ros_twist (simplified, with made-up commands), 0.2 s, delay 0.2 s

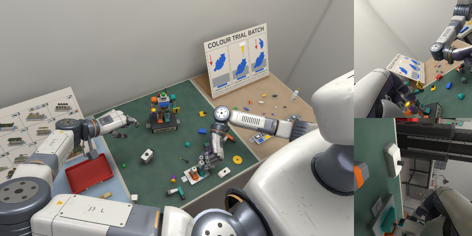R 365 -21 59, -1 82 -57, -100 0 1, 7, tips 16 32 124, 15 62 125, 7 45 62, -10 43 56, -22 42 51. L 542 206 233, 5 -49 -87, -8 87 -49, 25, tips 15 -19 124, 15 -75 126, 6 -43 74, -10 -40 66, -21 -39 60. Base. Camera 40 340 960, 51 -34 -79, -50 -87 5

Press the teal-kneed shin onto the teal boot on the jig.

right_twist: {linear: {x: 0.000, y: 0.000, z: 0.000}, angular: {x: 0.00, y: 0.00, z: 0.00}}
right_gripper: {position: 0.000}
right_thumb: {thumb_x: 0.000, thumb_y: 0.000, thumb_z: 0.000}
right_index: {index_x: 0.000, index_y: 0.000, index_z: 0.000}
right_middle: {middle_x: 0.000, middle_y: 0.000, middle_z: 0.000}
right_ring: {ring_x: 0.000, ring_y: 0.000, ring_z: 0.000}
right_little: {little_x: 0.000, little_y: 0.000, little_z: 0.000}
left_twist: {linear: {x: 0.000, y: 0.000, z: 0.000}, angular: {x: 0.00, y: 0.00, z: 0.00}}
left_gripper: {position: 0.025}
left_thumb: {thumb_x: 0.000, thumb_y: 0.000, thumb_z: 0.000}
left_index: {index_x: 0.000, index_y: 0.000, index_z: 0.000}
left_middle: {middle_x: 0.000, middle_y: 0.000, middle_z: 0.000}
left_ring: {ring_x: 0.000, ring_y: 0.000, ring_z: 0.000}
left_little: {little_x: 0.000, little_y: 0.000, little_z: 0.000}
cmd_vel: {linear: {x: 0.000, y: 0.000}, angular: {z: 0.00}}
